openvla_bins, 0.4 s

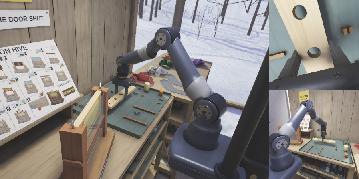R -88 35 1206, -9 90 43, -90 -26 36, 57. Base. Camera 639, 9 -90 -43

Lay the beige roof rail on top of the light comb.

139 65 70 129 121 125 111 128 128 128
